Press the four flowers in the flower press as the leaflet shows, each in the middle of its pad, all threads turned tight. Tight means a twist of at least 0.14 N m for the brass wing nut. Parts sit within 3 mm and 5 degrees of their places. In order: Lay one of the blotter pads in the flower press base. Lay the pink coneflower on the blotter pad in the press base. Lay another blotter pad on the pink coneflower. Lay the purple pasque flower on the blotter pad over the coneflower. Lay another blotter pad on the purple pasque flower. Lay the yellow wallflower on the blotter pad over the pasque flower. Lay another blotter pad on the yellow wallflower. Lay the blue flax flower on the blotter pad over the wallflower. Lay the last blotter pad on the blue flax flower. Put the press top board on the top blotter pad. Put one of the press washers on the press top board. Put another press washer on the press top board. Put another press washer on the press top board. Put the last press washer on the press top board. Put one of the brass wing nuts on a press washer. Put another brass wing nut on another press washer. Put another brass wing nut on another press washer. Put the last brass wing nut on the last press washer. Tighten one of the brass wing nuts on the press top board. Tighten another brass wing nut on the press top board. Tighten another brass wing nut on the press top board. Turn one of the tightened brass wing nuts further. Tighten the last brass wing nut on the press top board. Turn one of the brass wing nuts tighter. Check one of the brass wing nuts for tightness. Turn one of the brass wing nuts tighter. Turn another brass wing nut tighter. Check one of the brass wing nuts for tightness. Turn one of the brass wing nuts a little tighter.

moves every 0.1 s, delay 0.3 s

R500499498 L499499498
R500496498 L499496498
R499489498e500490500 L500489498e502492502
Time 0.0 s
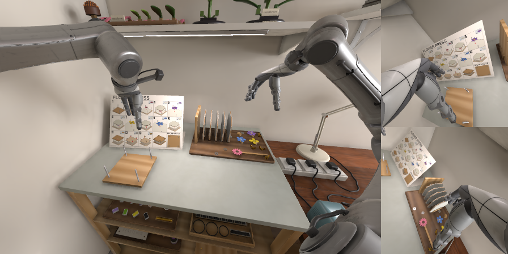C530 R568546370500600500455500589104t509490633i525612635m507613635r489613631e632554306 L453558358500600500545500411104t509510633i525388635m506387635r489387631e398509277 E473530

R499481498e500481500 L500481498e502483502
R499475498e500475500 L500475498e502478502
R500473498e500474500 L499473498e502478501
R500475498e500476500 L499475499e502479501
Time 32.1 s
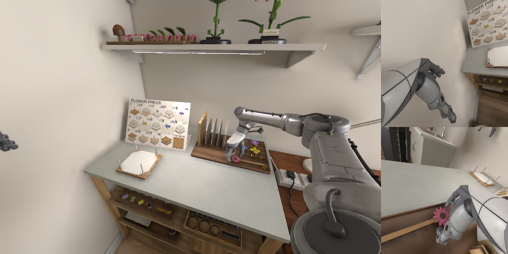C530 R563635388510598480411500455039t513513628i516589630m507547580r489544572e606559335 L372564312500600500545500411104t509510633i525388635m506387635r489387631e354523208 E473530

Ri501496498
Rt500502500i500496500
Ri500496500
Rt501504500i500499500
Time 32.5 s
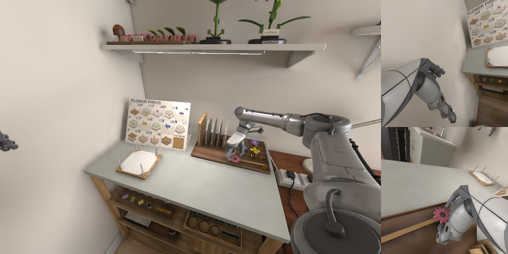C530 R563635388510598481410500456031t514518622i516583624m507547580r489544572e607559335 L372564312500600500545500411104t509510633i525388635m506387635r489387631e354523208 E473530

R500498499t500501501i501497499r500500499
R500497499t500504500i501494498m500500497r500500497
R500495499t500504500
R500492498t500505499m500500496r500500497
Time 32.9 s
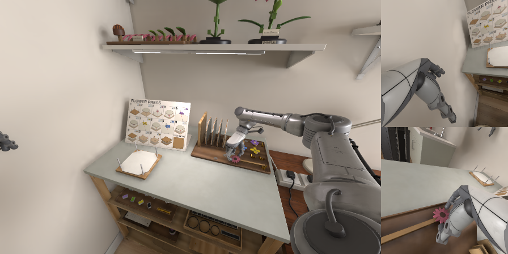C530 R563635388510598481410500456028t514519622i517580624m507547580r489544572e607559335 L372564312500600500545500411104t509510633i525388635m506387635r489387631e354523208 E473530

R500488498t500505499m500500497r500500497
R500485499t500505499m500500497r500500497
R500483499t500505499m500500497r500500497
R499484499
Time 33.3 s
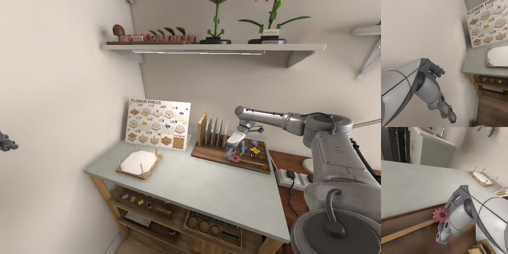C530 R563634388510598481410500456028t514519623i517579624m507547577r489544568e607558334 L372564312500600500545500411104t509510633i525388635m506387635r489387631e354523207 E473530

R500487499t500505499m500500497r500501497
R500491499
R500494499t500505500m500500497
Rt500505500m500501498r500501499
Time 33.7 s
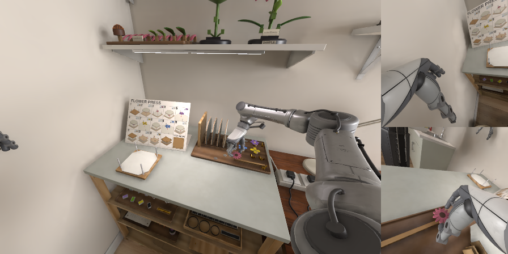C530 R563628388510598481410500456028t515519622i517579624m507547573r489544565e608555334 L372564312500600500545500411104t509510633i525388635m506387635r489387631e354523208 E473530

hold
hold
R497496494500501501500
R493492488501503501500
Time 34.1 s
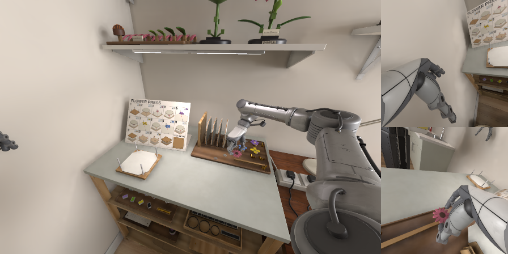C530 R563625388510598481410500456028t514519623i517579624m507548570r489545563e608554334 L372564312500600500545500411104t509510633i525388635m506387635r489387631e354523208 E473530

R487485480502506500500
R481479473503509500500
R473475468503511501500
R467472467503512501500
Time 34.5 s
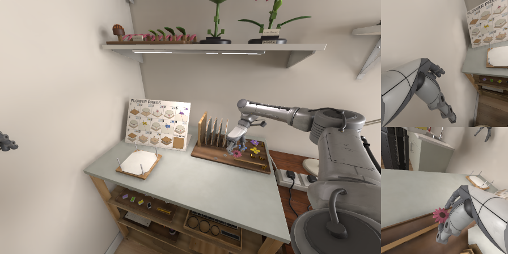C530 R562624386509598481410500457028t514519623i517579624m507548570r489546562e610553332 L372565312500600500545500411104t509510633i525388635m506387635r489387631e354523207 E473530

R461472471503513502500
R456474476503514502500e505482490
R452476482503514503500
R450478487503514503500 L500499499
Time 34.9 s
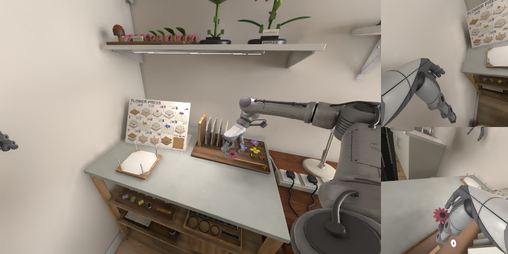C530 R551614374507599485404502471028t514519623i517579624m507548570r489546562e618544323 L372564312500600500545500411104t509510633i525388635m506387635r489387631e354523208 E473530

R448481491502515504500
R446484495501515504500
R445487500501515504500
R445489503501516504500
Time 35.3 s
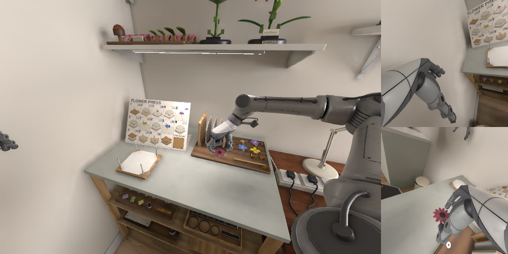C530 R532604367502599489400501491028t514519623i517579624m507548570r489546562e619538321 L372564312500600500545500411104t509510633i525388635m506387635r489387631e354523208 E473530

R445492505500516504500e474508525
R445494507499516505500e469510527
R444497509498517505500e467511527
R445500510498518504500e464515527
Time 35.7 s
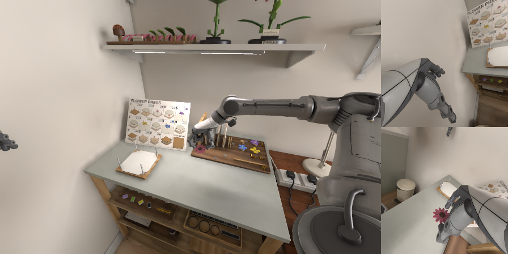C530 R509599367495599490401497513028t514519623i517579624m507548570r489546562e613540328 L372564312500600500545500411104t509510633i525388635m506387635r489387631e354523208 E473530

R445502511497519504500
R446505511497519504500
R447507511496519504500
R449509511496519504500
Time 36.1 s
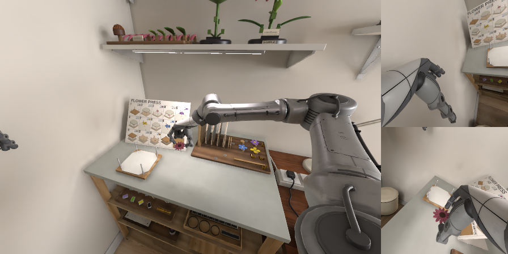C530 R486598370488599489407493536028t514519623i517579624m507548570r489546562e600544339 L372564312500600500545500411104t509510633i525388635m506387635r489387631e354523208 E473530

R451511511495519504500
R453513510495518504500
R455514509495518503500
R458515509495518502500
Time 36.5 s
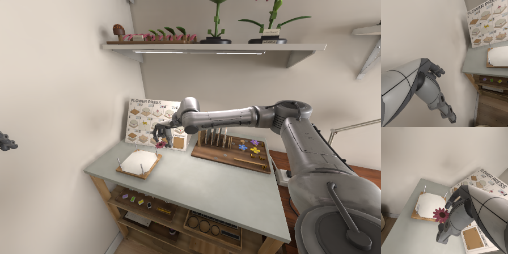C530 R464600375480597486421492560028t514519623i517579624m507548570r489546562e582553348 L373564312500600500545500411104t509510633i525388635m506387635r489387631e354522208 E473530

R463514507496516502500e456517505
R469513505496513502500e464515502
R476511504497511502500
R483510503498509501500
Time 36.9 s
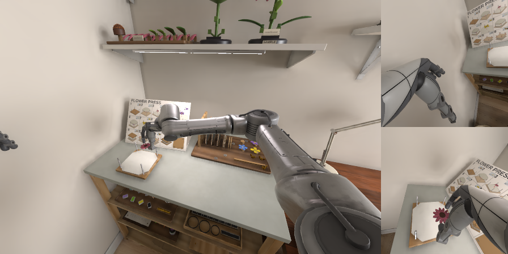C530 R444606379472595483439496579028t514519623i517579624m507548570r489546562e563563353 L373564312500600500545500411104t509510633i525388635m506387635r489387631e354522208 E473530

R489506502499506500500
R494503501499504500500
R497501500
hold
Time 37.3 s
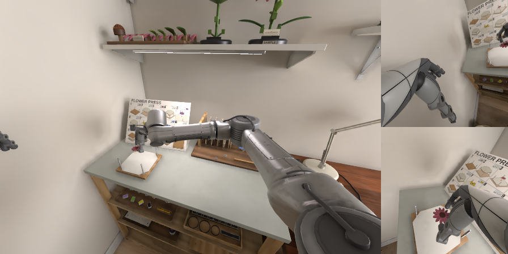C530 R433611381468593483452499588028t514519623i517579624m507548570r489546562e551568353 L373564312500600500545500411104t509510633i525388635m506387635r489387631e354522207 E473530

hold
hold
hold
hold
